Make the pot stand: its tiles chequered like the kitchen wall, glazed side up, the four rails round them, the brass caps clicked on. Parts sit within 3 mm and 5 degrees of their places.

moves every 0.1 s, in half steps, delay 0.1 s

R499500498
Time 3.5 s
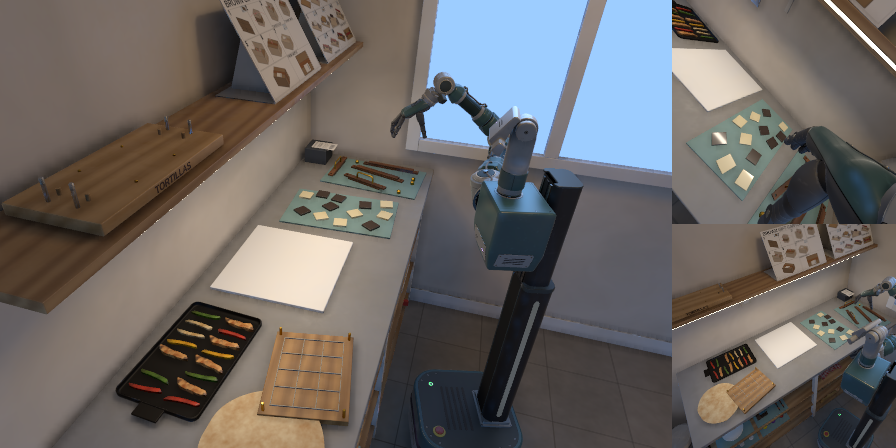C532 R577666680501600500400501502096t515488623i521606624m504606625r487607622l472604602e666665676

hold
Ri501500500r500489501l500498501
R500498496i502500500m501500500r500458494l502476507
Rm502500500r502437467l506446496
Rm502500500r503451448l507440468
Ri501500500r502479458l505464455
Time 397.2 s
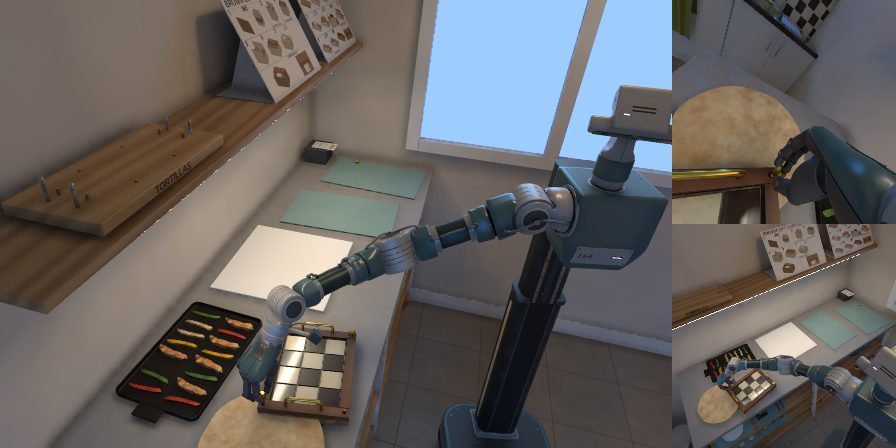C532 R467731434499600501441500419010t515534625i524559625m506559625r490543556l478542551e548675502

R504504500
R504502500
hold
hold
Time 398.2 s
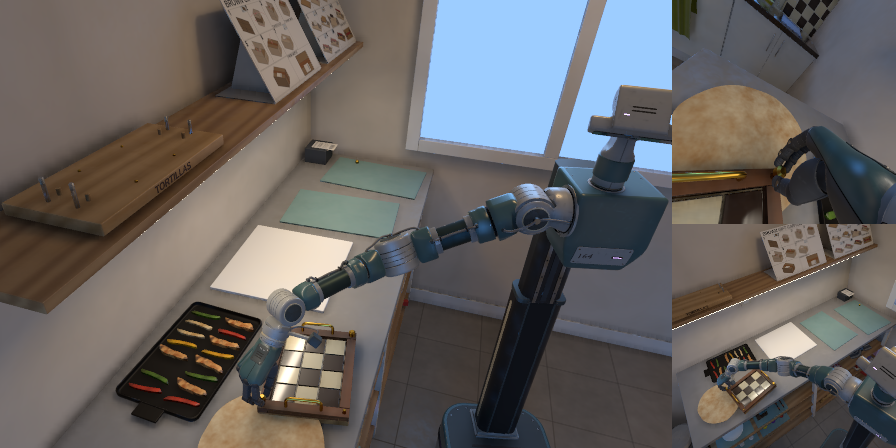C532 R467732434499600501441500419010t515534625i524559625m506559625r490543556l478542551e548676500

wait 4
R507498506499500498500
R508500505
R508500505499500498500
hold
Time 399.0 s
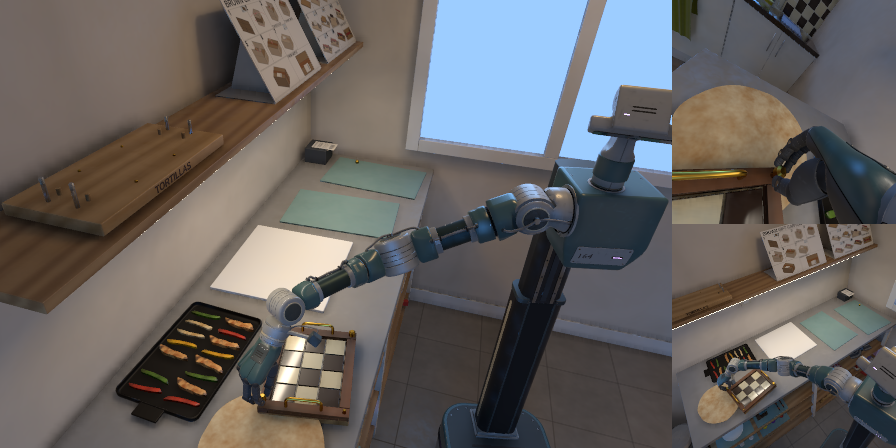C532 R467733434500600500441500419010t515534625i524559625m506559625r490543556l478542551e548676500

hold
R505498502
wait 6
R503498503
R503500503
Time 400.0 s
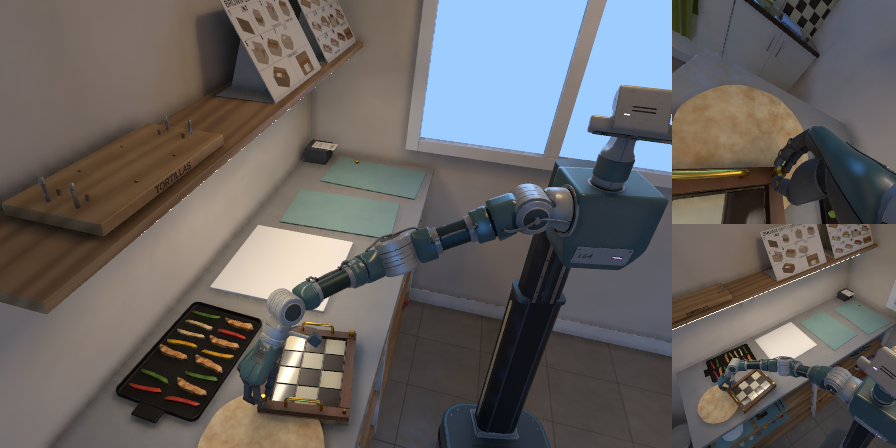C532 R468733434500600500441501419010t515534625i524559625m506559625r490543556l478542551e549676500

R505502502
R506502504
R506502504t501512497m500493497
R505502502
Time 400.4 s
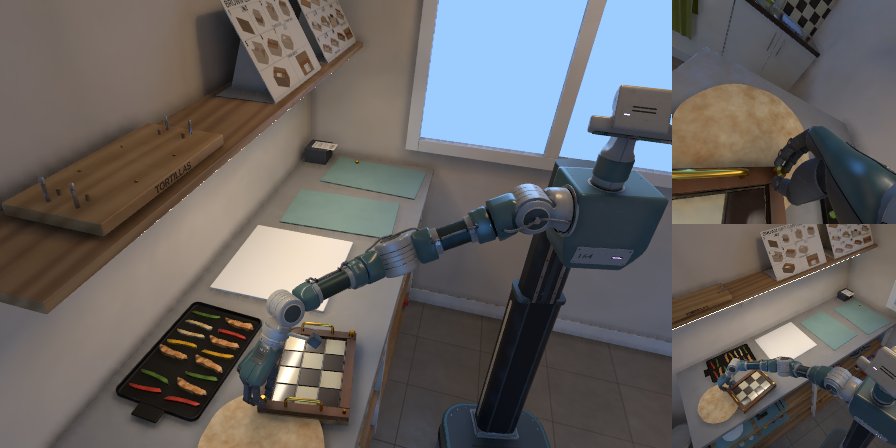C532 R467734434501600500441501419010t515534625i524559625m506559625r490543556l478542551e549676500

R505502502
hold
R506500504
hold
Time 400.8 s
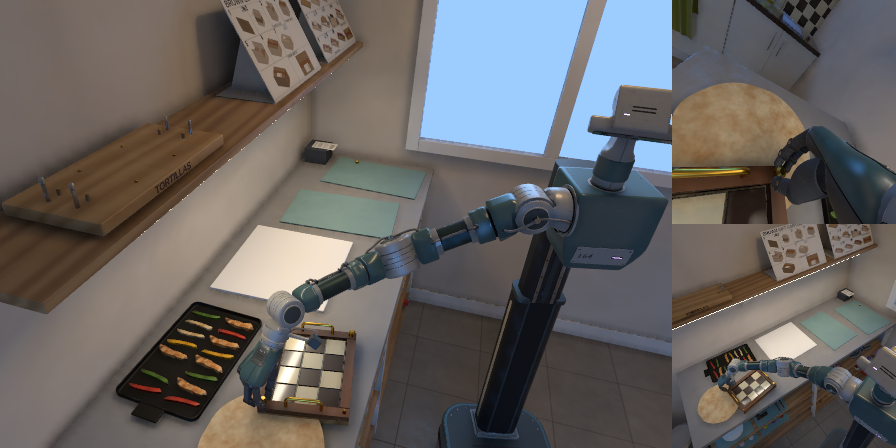C532 R467735434500600500441501419010t515534625i524559625m507559625r490543556l478542551e549676499

hold
R505496502
hold
hold
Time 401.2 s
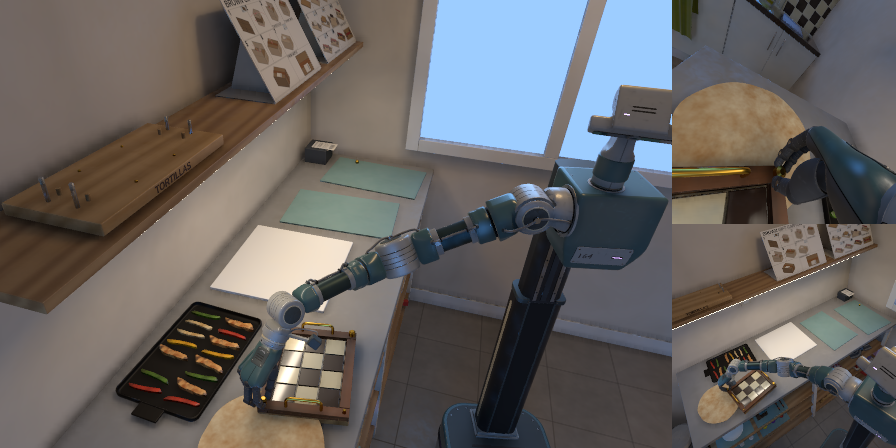C532 R467735434501600500441501419010t515534625i524559625m507559625r490543556l478542551e549677499

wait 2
Rt501506498i500497499m500496498
R505494502t500501500i500499500m500499500
Rt500499500i500501500m500501500
R506494504t500499500i500502500m500502500
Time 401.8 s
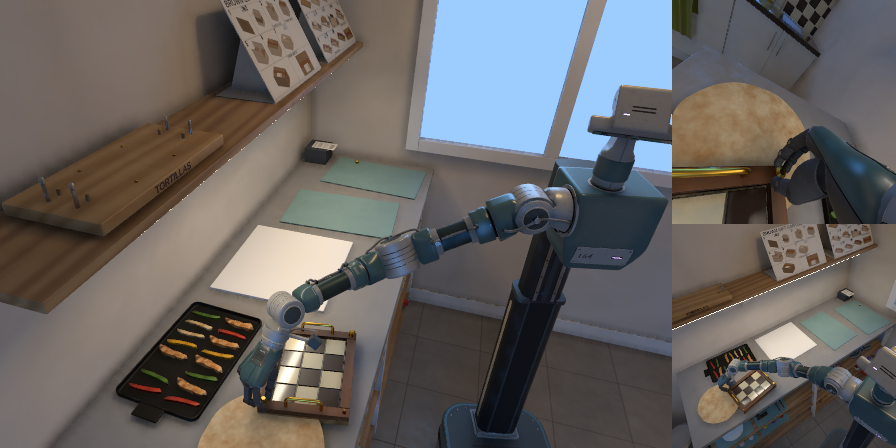C532 R467735434501600500441501419011t515533625i524559625m507559625r490543556l478542551e549676499

Rt500498500i500503500m500503500
Rt500498500i500503500m500503500
Rt500492499i500508500m500508500r500498504l500499503
Rt500492499i500508500m500508500r500499504
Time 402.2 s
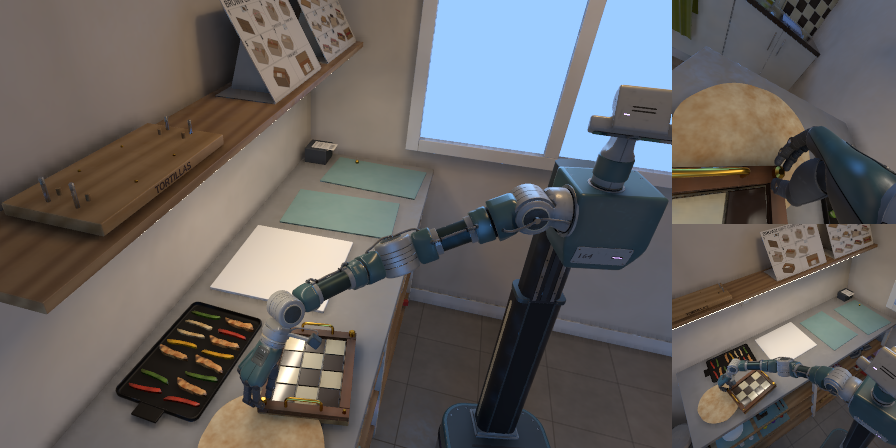C532 R467735434500600500441501419016t515531625i524562625m507562625r490543556l478542551e549676500

Rt500494499r500498507l501498506
Rt500498500m500502500l500499503
R504492505r500500503l500500503
R504484505r500500502l500500502
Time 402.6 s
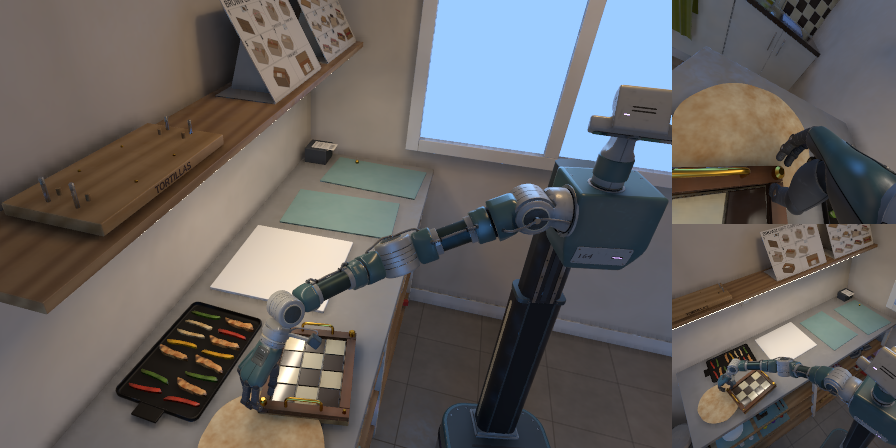C532 R467735434500600500441501419032t515523624i524570625m507570625r490541562l478540556e549676499

R503472507501502502500r500500502
R504464511501506502500l501500501
R503458514500512500500r500500501l501500501
R504456516499518498500
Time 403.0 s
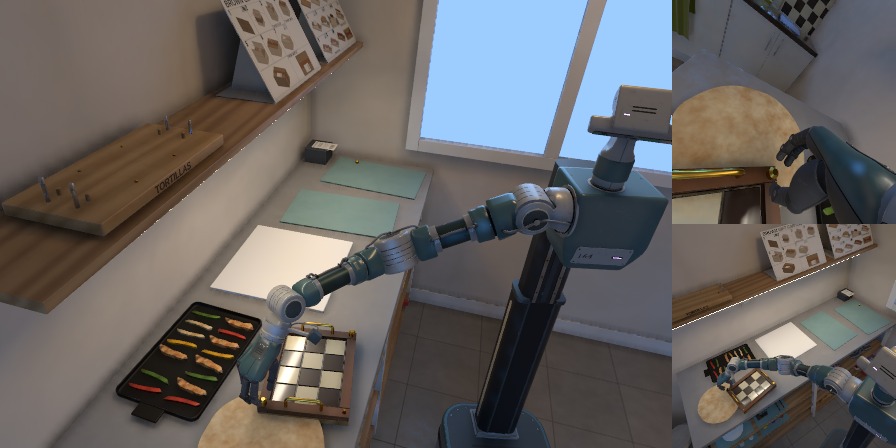C532 R467730435500600501440500420032t515523625i524570625m507570625r490541565l478540558e548675503

R501456515500518500500
R502460512500514500500l500499501
R503468509498508501500
R503478507
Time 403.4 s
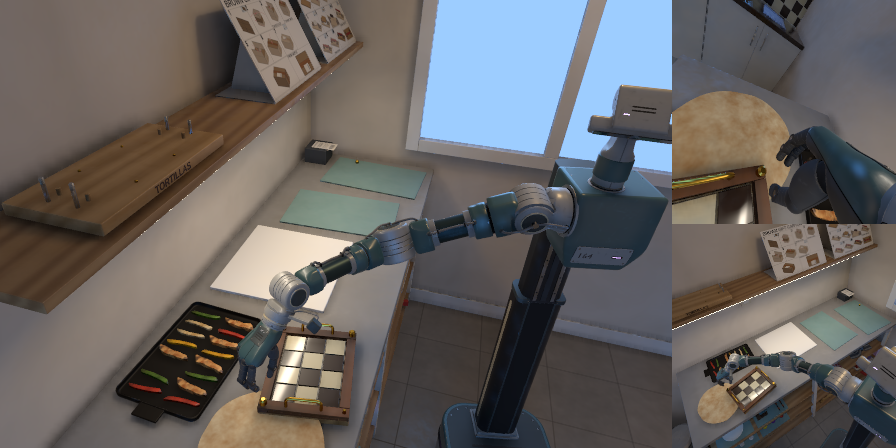C532 R467722437500600501432500427032t515523625i524570625m507570625r490541566l479540559e547672508

R504488505
hold
hold
hold
hold
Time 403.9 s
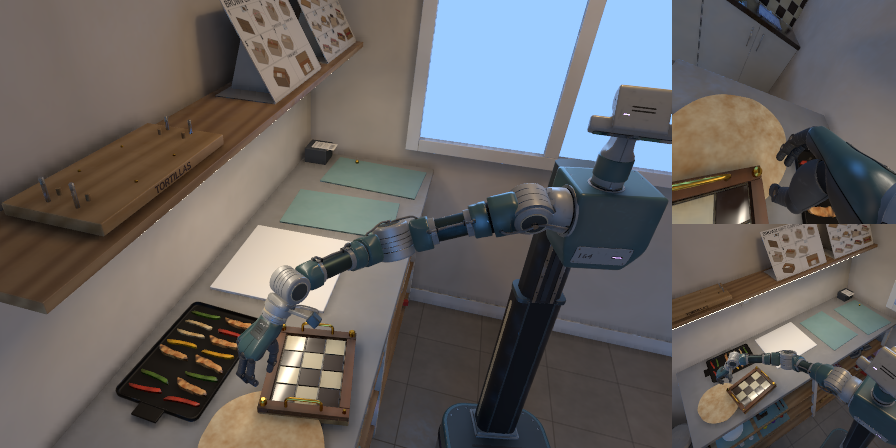C532 R467718438500600500430500429032t515523625i524570625m507570625r490541566l479539560e547671509

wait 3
B499499499
B497497493
R503498503 B492494484
B487490475
B483487467
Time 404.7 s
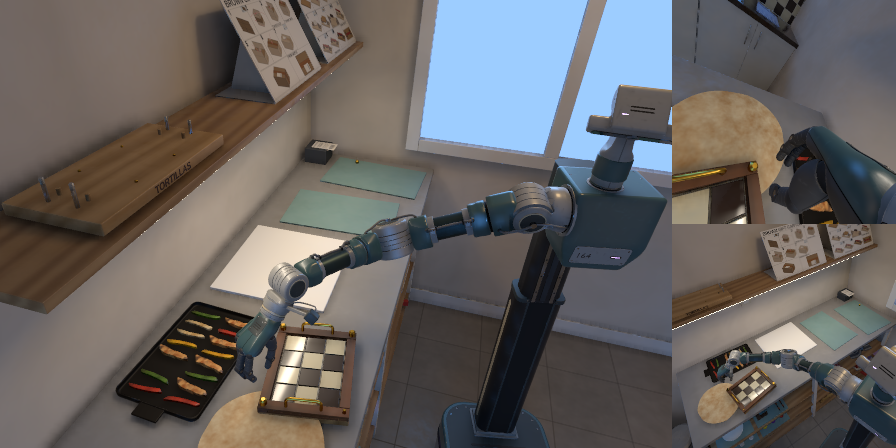C532 R465718441500600500429500429032t515523625i524570625m507570625r490541566l479539560e546671513

B479484459
B475481452
B471478445
R505498502 B468477439
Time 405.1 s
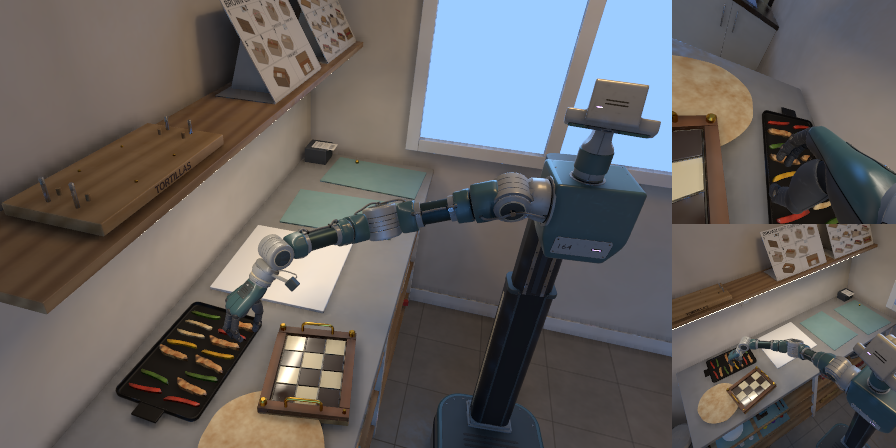C532 R453719471500600500422500437032t515523625i524570625m507570625r490541566l479539560e540671536

B465475433
R507496502500500500500 B462474429
R507496502 B460472425
B458471421
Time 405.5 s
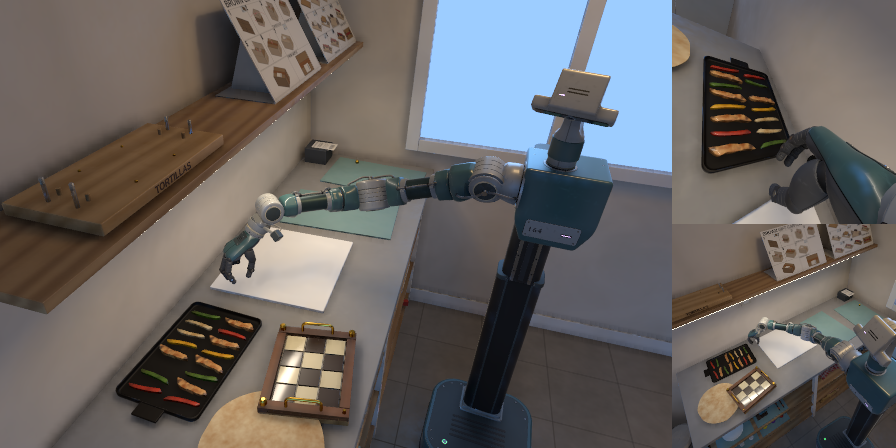C532 R438719535500600500410500455032t515523625i524570625m507570625r490541566l479539560e538671576

B457470418
B456469417
B456469416
B455469416
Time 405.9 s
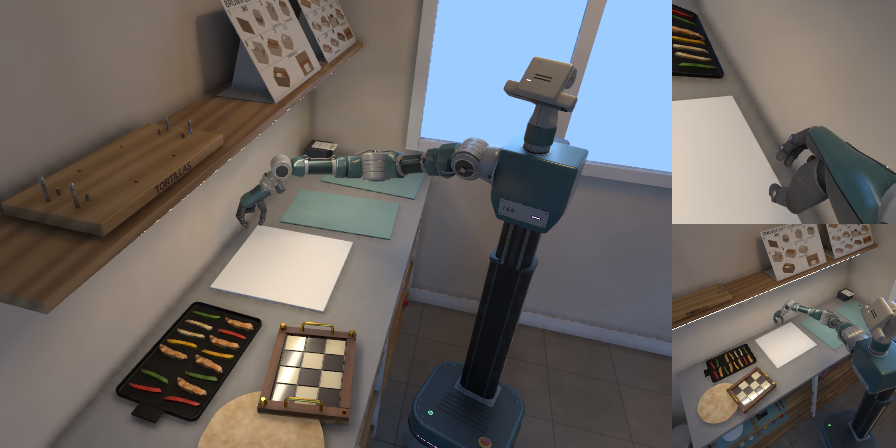C532 R439719609500600500402500478032t515523625i524570625m507570625r490541566l479539560e545671625

B456470417
B457470419
B459471422
B461472426
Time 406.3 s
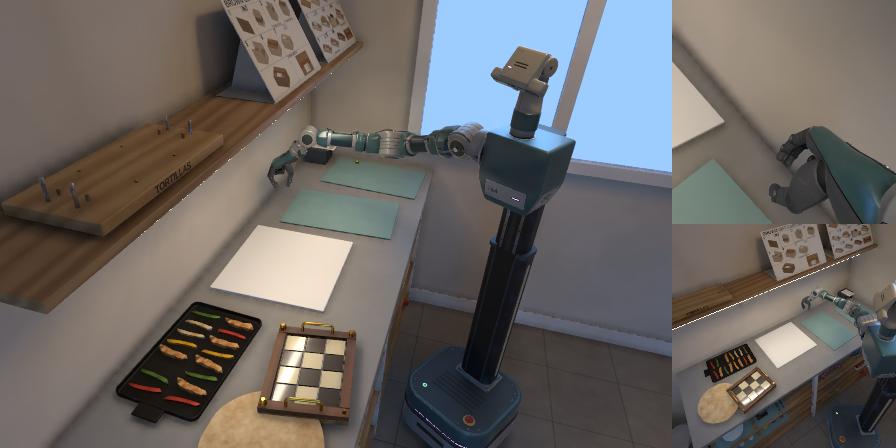C532 R458719683500600500400500503032t515523625i524570625m507570625r490541566l479539560e565671672

B463474430
B466475434
B469477440
B472480447
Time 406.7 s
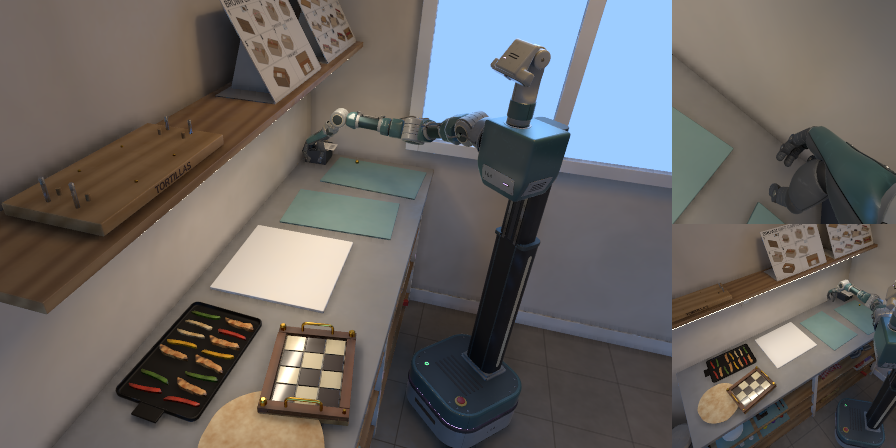C532 R485719735500600500402500522032t515523625i524570625m507570625r490541566l479539560e591671707

B476482454
B480485461
B484488469
B488491477
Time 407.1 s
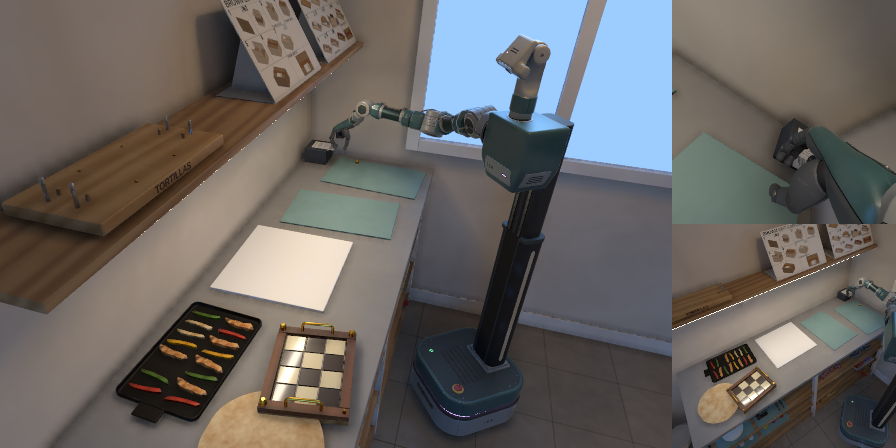C532 R516718775500600500407500538032t515523625i524570625m507570625r490541566l479539560e612671728

B493494486
B497497494
hold
hold
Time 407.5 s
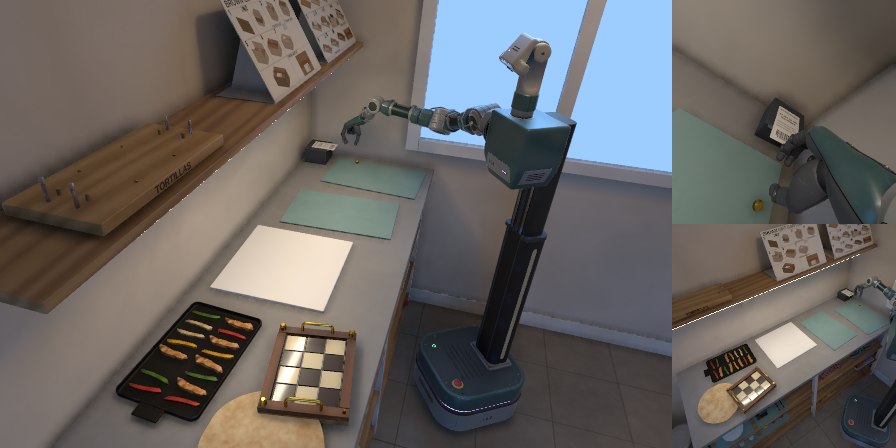C532 R526718786500600500409500542032t515523625i524570625m507570625r490541566l479539560e620671734

hold
hold
hold
R511508500
